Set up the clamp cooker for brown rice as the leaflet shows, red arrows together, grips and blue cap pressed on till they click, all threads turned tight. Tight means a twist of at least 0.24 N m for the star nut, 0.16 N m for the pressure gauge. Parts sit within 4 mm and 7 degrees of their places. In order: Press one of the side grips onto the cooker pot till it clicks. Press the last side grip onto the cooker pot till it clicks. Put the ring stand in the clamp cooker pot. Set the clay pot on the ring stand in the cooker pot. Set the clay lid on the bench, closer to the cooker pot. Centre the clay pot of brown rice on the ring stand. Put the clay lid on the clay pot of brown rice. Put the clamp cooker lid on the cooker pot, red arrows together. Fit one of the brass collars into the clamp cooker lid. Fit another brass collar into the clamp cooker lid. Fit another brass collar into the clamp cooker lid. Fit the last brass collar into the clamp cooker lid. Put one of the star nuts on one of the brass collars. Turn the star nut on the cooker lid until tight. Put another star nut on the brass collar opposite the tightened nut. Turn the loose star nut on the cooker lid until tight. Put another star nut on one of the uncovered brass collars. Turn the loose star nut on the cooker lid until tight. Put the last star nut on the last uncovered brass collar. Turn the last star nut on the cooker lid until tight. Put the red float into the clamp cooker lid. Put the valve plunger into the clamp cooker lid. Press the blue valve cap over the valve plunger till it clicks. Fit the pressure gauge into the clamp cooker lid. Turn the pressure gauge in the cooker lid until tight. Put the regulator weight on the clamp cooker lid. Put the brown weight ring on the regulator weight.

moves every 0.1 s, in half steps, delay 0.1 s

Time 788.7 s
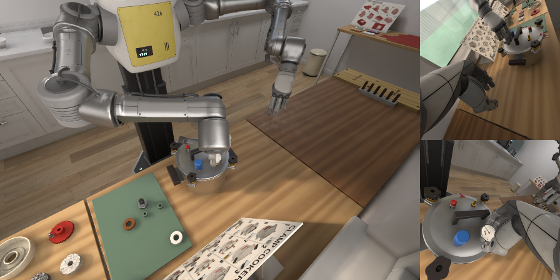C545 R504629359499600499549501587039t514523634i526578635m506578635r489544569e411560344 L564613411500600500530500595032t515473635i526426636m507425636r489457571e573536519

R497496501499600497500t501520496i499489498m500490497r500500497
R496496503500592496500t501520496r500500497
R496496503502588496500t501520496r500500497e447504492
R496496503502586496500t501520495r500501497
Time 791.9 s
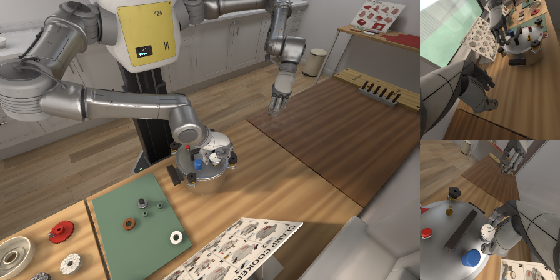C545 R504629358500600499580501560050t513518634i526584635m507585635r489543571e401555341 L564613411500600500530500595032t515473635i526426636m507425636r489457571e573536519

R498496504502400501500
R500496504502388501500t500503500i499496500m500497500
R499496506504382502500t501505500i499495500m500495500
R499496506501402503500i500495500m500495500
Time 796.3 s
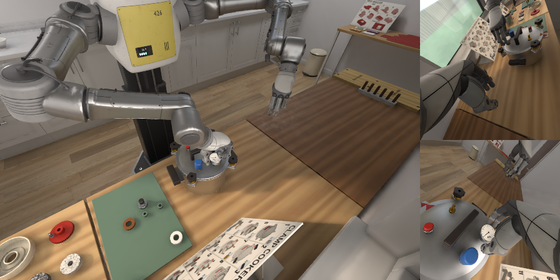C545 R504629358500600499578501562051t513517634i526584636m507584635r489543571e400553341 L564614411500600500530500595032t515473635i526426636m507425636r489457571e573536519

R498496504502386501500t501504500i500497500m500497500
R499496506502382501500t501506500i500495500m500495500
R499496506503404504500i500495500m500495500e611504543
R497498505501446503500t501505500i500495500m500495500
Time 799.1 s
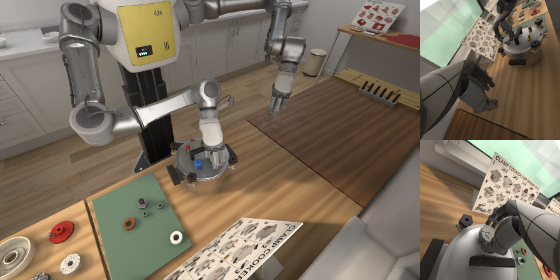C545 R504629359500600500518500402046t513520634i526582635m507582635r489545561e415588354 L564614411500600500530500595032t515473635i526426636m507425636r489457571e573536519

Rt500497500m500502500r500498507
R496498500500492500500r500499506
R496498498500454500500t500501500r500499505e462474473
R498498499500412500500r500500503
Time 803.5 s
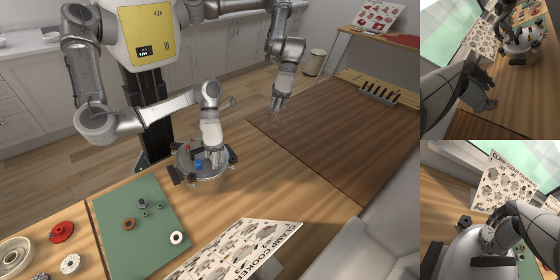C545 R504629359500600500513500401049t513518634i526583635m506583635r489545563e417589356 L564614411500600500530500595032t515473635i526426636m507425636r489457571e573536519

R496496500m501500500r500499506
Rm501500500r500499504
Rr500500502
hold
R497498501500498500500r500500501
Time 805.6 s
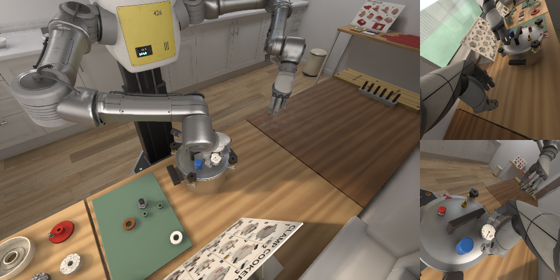C545 R504629358501600499543500590051t513517634i526584635m507584635r490543571e411560344 L564613411500600500530500595032t515473635i526426636m507425636r489457571e573536519

R499496506501390503500t501505500i500495500m500495500e624508548
R499496506501418503500i500495500
R498498504501460503500t501504500i500495500m500501500
R495500502499518502500t500499500i500499500m499500500
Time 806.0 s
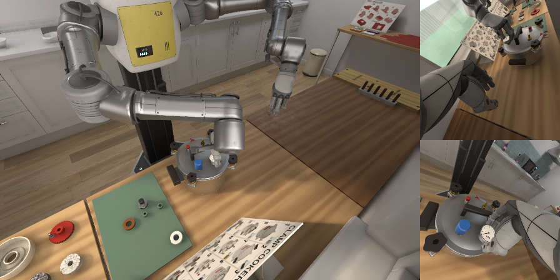C545 R505629359501600501488500599042t514521634i526579636m507580635r490543571e427561350 L564614412500600500530500595032t515473635i526426636m507425636r489457571e573536519

R494500499499572502500t500508499i499496499m500496499r500500499e440498473
R494500499499606502500t501517497i499493498m500491498r500500497
R496498500500616500500t502521495i498490497m500490497
R497498501499610497500t501519496i499489498r500500497e407474471
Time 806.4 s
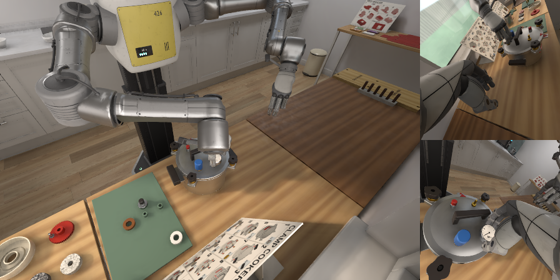C545 R504630359499600499540501592039t514523634i526579635m507579635r490543569e416560345 L564613411500600500530500595032t515473635i526426636m507425636r489457571e573536519

R497496501500600496500t501520496i498488498m499488497r500500497
R498496499500590496500t501519495r500500497
R497498501502584496500t501520495r500500497e456496493
R497498501501582498500t501520495m500490497r500501497
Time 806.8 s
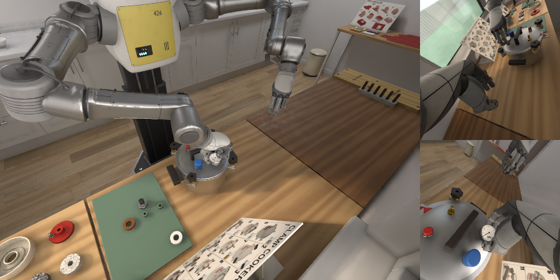C545 R504630359498600499590502545038t514523634i526578635m506578635r490543566e400553341 L564613412500600500530500595032t515473635i526426636m507425636r489457571e573536519

R497498501499582497500t501520495r500501497
R497498501499594497500t501520495r500501497
R497498501499608497500t501520495
R498496499499618497500t501520495r500501498
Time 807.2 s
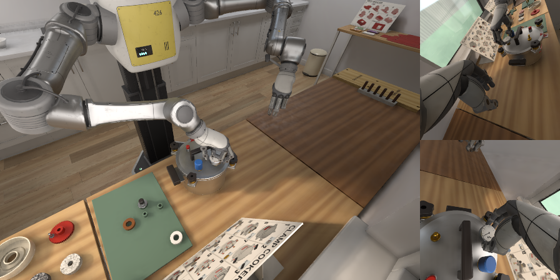C545 R504630359499600501596501472039t514523634i526578635m507578635r490545562e394568342 L564613411500600500530500595032t515473635i526426636m507425636r489457571e573536519

R498496499498618499500t501520495
R498496499497616501500t501521495r499502499e586558534
R498496499497610501500t501516497i499492499m500493498
R497496501497576501500t500506499i500498499m500498499r500500501
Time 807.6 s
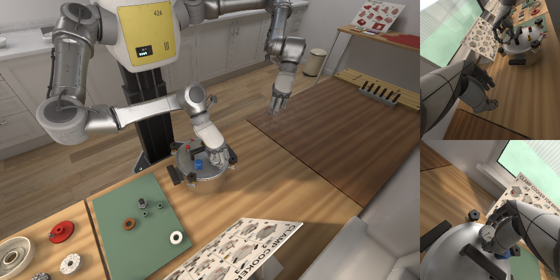C545 R504630359501600501545501411039t514522634i526577635m507578635r489546560e408581349 L564614412500600500530500595032t515473635i526426636m507425636r489457571e573536519

R496496500496538503500t500501500i500501500m500501500r501499501
R496496500498514504500t500500499i500501500m500501500
Ri500502500m500501500
Rt500501500m500502500
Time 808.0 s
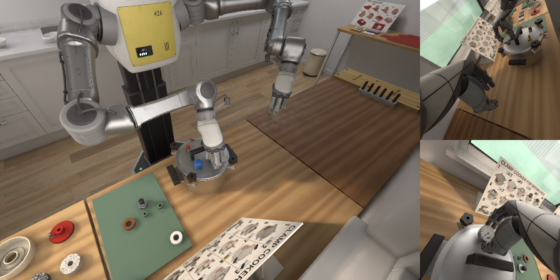C545 R504629359500600500528500404042t514520634i526579635m507579635r490546561e412584351 L564613411500600500530500595032t515473635i526426636m507425636r489457571e573536519

Rt500498500i500503500m500504500
Rt499497500i500504500m500504500
Rt499496500m500503500
R497500501t500498500r500499502
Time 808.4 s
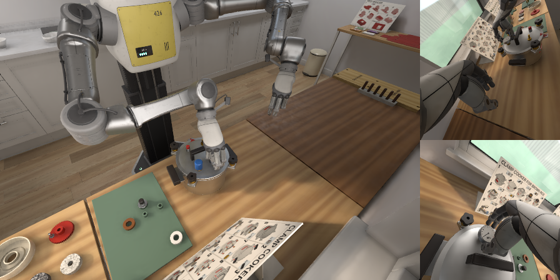C545 R504629359500600500528500404048t513518634i526582635m507583635r490545561e413584351 L564614411500600500530500595032t515473635i526426636m507425636r489457571e573536519

Rm500501500r500499506
Rt500501500r500498507
Ri499501500r500499506
Rr500499504
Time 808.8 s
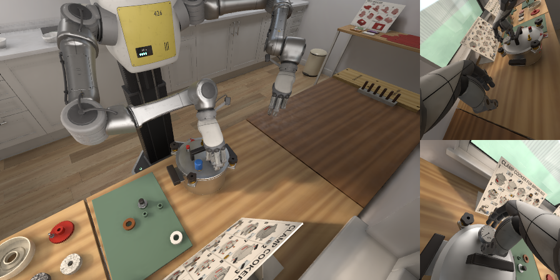C545 R504629359500600500528500404050t513517634i526584635m507584635r490543568e413584352 L564614411500600500530500595032t515473635i526426636m507425636r489457571e573536519

Rr499500503
R497498501500474500500e482484488
R497498501500430500500
R497498501501398498500e419452461
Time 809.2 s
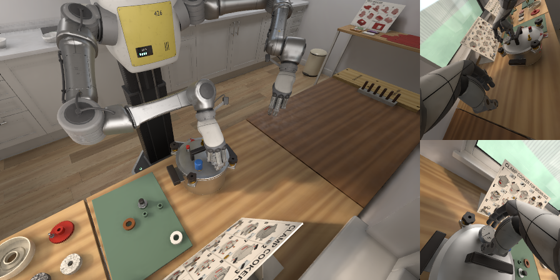C545 R505630359499600500548500412050t513518634i525584635m507584635r489543571e408581349 L564614411500600500530500595032t515473635i526426636m507425636r489457571e573536519

R496498500501384498500
R496498500501382498500
R496496503504382497500e455422474
R497496501504392497500
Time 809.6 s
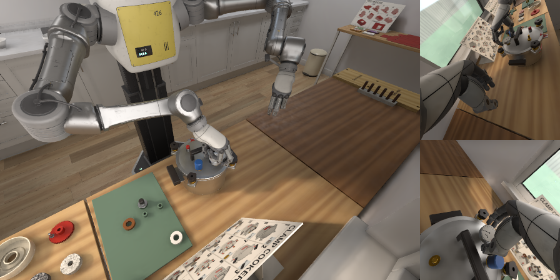C545 R504630359498600499594501467050t513518634i525584635m507584635r489543571e397572344 L564613411500600500530500595032t515473635i526426636m507425636r489457571e573536519

R498494499504408497500e508396484
R498494499504420497500
R497494496503426499500
R499494497501426498500e540486505
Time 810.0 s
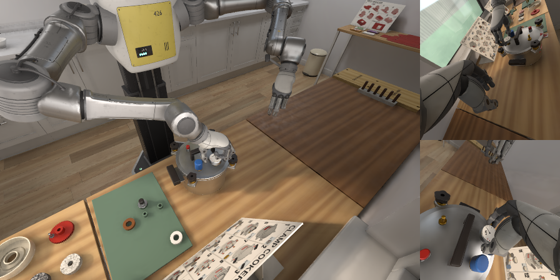C545 R504630359499600499593501537050t513518634i525584635m507584635r489543571e399549340 L564614411500600500530500595032t515473635i526426636m507425636r489457571e573536519

R499494502501424498500e534542509
R496496503502418501500
R496498503504402502500
R500496504502390501500t500502500i500497500m500498500
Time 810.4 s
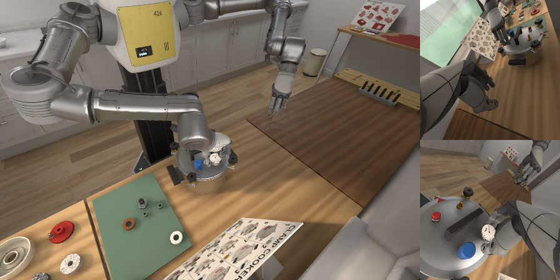C545 R504630358500600499556501583050t513518634i525584635m507584635r489543571e408557343 L564613411500600500530500595032t515473635i526426636m507425636r489457571e573536519

R499498506502384501500t501505500i500495500m500495500
R499496506501400503500
R497498505501442503500t501504500i500495500m500495500
R496498503t500499500i500495500m500495500
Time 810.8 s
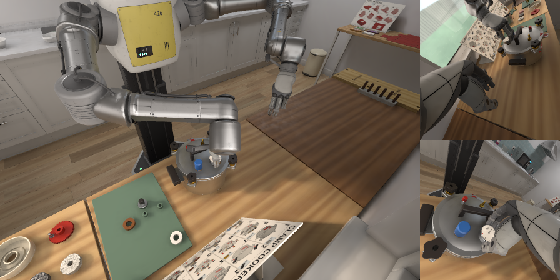C545 R505630359501600500494500600042t514521634i525579635m507579635r489543571e426561350 L564614411500600500530500595032t515473635i526426636m507425636r489457571e573536519

R495498502499496502500i500499500m500499500
Rt500507499i500498499m500498499r500500499
Rt501517497i500495499m500495498r500500497
Rt502523495i499491498m500491497
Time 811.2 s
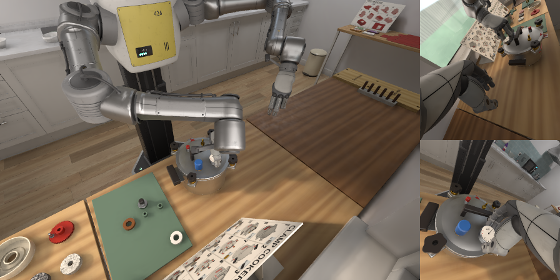C545 R504630359500600500492500600040t514521634i525578635m507578635r489543570e427561350 L564613411500600500530500595032t515473635i526426636m507425636r489457571e573536519

Rt502522495r500500497
R495498502500516500500t502522495i499489498m499490497r500500497e491496495
R495498502500558500500t502521495r500500497
R496498500500594500500t502521495i499490498r500501497
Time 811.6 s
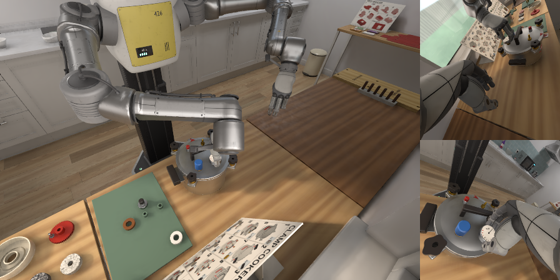C545 R505630359499600499509501600038t514522634i526577635m506577635r489544566e422560348 L564614411500600500530500595032t515473635i526426636m507425636r489457571e573536519

R496498500501608498500t502522495r500501497e399488464
R496498500499608497500t502522495r500501497
R496498500499598497500t501521495r500501497
R496498500499590497500t501521495
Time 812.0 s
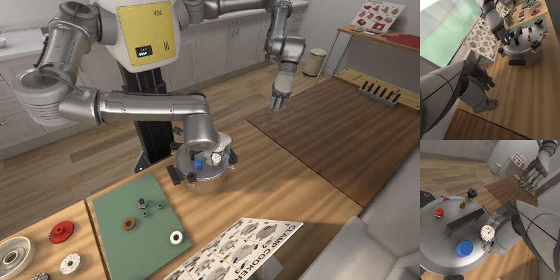C545 R504630359499600499574502567038t514523634i526578635m506577635r489545562e404556342 L564613411500600500530500595032t515473635i526426636m507425636r489457571e573536519

R495500502501586498500t501521495r500501498
R495500504502582496500t501521496r500501499e449542498
R495498504500582496500t501521495r500501499e455598508
R496498503499594497500t501521495
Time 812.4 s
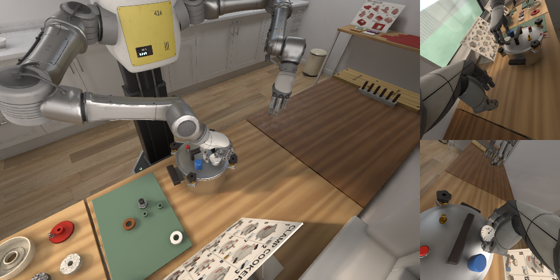C545 R504630359499600500599501514038t514523634i526578635m506577635r489546560e394562341 L564614411500600500530500595032t515473635i526426636m507425636r489457571e573536519

R496498503499606497500t501521495
R498498504498612499500t501521495i498489498
R498498504498612499500t501521495m501490497
R499498502498612499500t501521495
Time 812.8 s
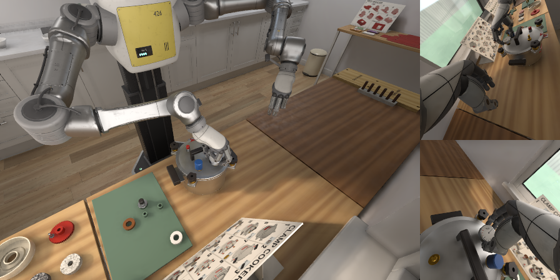C545 R504630359499600501586501449038t514523634i526578635m506577635r489546560e395576345 L564613411500600500530500595032t515473635i526426636m507425636r489457571e573536519

R499498502498604499500t501521495e584538533
R498498504497568501500t501521495
Rt501521495m499490497
Rt501521495
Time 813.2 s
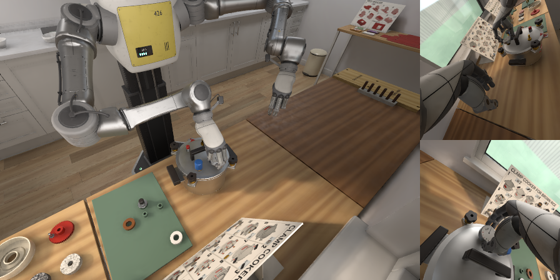C545 R504630359500600500544500410039t514523634i526577635m508578635r489546560e408585351 L564614411500600500530500595032t515473635i526426636m507425636r489457571e573536519

Rt501521495
R496498500500510500500t501521495m499489497
R497498501500546500500t501521495e543514521
R497498501500578500500t501521495e571516533
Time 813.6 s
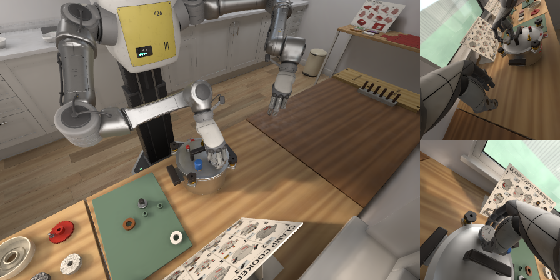C545 R504630359500600500533500406038t514523634i526577635m508577635r489546560e411586352 L564613411500600500530500595032t515473635i526426636m507425636r489457571e573536519

R501498503500562500500t501521495
R499498502499528502500t501521495
Rt501521495
Rt501521495
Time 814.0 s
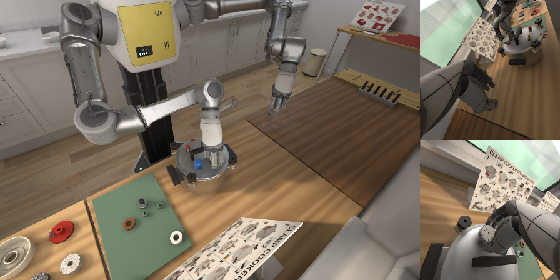C545 R504630359500600500507500400039t514523634i526577635m508578635r489546560e418587355 L564614411500600500530500595032t515473635i526426636m507425636r489457571e573536519

Rt501516497i499492499m499492498
Rt500505499i500497499m500497499
Rt500499500i500501500m500501500
hold
Ri499501500m500501500
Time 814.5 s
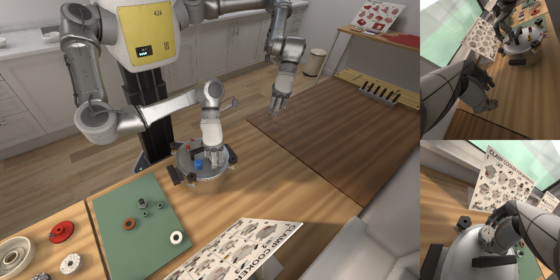C545 R504630359500600500507500400042t514521634i526579635m507579635r489546560e418587355 L564614411500600500530500595032t515473635i526426636m507425636r489457571e573536519

Rt500499500i500501500m500501500
Rt500497500i500503500m500503500
Rt499495500i500505500m500505500r500499503
Rt500497500r500499506
Rt500499500r500499507
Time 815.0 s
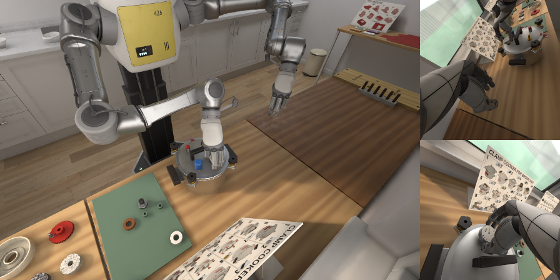C545 R504630359500600500507500400050t513517634i526583635m507583635r489546562e418587355 L564614411500600500530500595032t515473635i526426636m507425636r489457571e573536519

Rm499500500r500499506
Rr500499505
Rr500499504
hold
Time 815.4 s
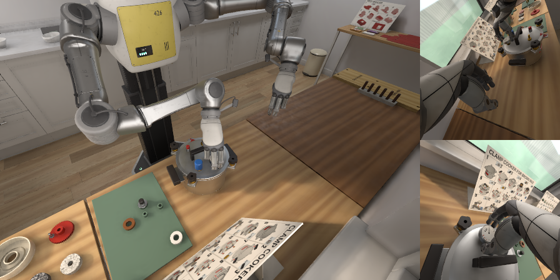C545 R504630359500600500506500400051t513517634i526584635m507584635r489544570e418587355 L564613411500600500530500595032t515473635i526426636m507425636r489457571e573536519

hold
R497478501e507470488
R494458499t500502500i500498500m500498500e504444475
R472444489500490500500t501505500i500494500m500495500e477420458
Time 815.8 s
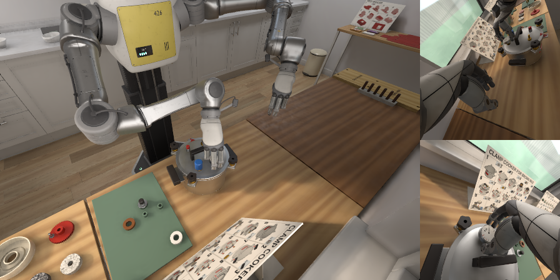C545 R504629359500600500506500400051t513517634i526584635m507584635r489544571e419586355 L564614411500600500530500595032t515473635i526426636m507425636r489457571e573536519

R445448480500478500500t501508500i500491500m500495500e442406447
R423464470500468500500t501504500i500495500m500495500e407414446
R409484467502464501500t501504500i500495500m500495500e384444459
R405502465503462499500t500503500m500495500e369472473
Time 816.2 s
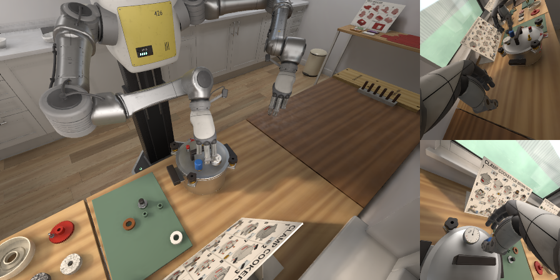C545 R493619355500600499523499403038t514523634i526577635m506578635r489544571e401566343 L564614411500600500530500595032t515473635i526426636m507425636r489457571e573536519

R408516465503462499500t501503500e364494487
R411526466500462500500t500501500i499498500e365502498
R411532466500462500500t500507499i499495499m500496499r500500499e367494507
R413540467500462500500t500502500i500499500m501500500r500499500e377486514
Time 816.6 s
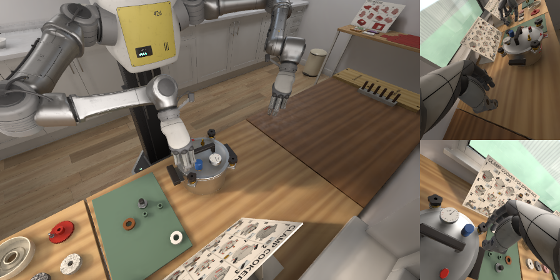C545 R475622347500600499548500413031t515526634i526573635m506574635r489544571e373565342 L564613411500600500530500595032t515473635i526426636m507425636r489457571e573536519

R417546469500462500500t500505499i500498499m500498499r500500499
R418550470501462498500t500498500i500503500m500502500r500500501
R420556471501462498500
R423558470501462498500i500502501
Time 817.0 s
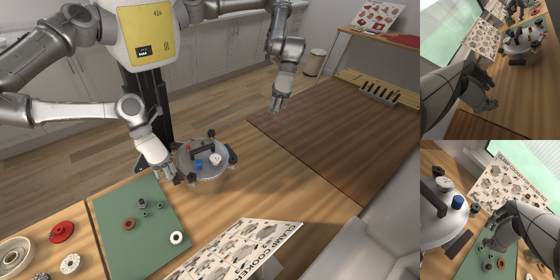C545 R458632341500600500570500429027t515529633i525572635m507573635r489544571e351561347 L564613411500600500530500595032t515473635i526426636m507425636r489457571e573536519

R425558471500462500500t500499501
R426556472500462500500
R432552475501466498500
R450546483501476498500
